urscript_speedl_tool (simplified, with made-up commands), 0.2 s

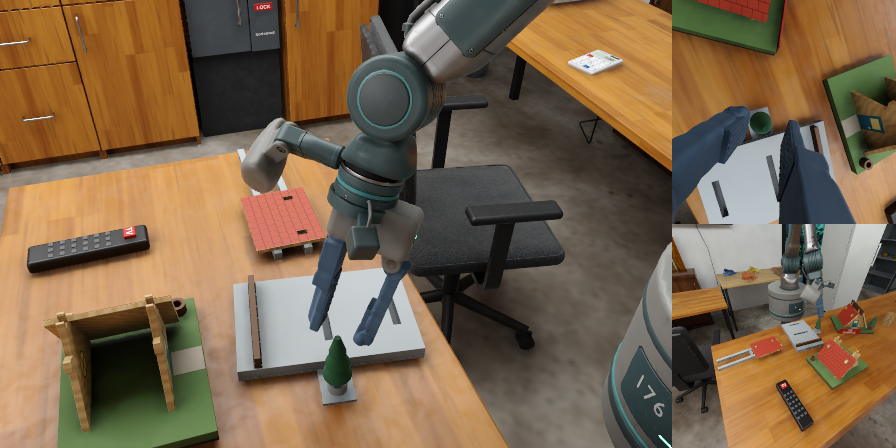R -10 487 446, -27 94 -22, -92 -18 35, 36. Base. Camera 608, 0 63 78, 100 0 0

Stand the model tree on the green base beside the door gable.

speedl(in_tool([-0.041, -0.028, 0.129, 0.03, -0.03, 0.00]), a=5)
rq_move(153)
set_base([0.000, 0.000, 0.00])
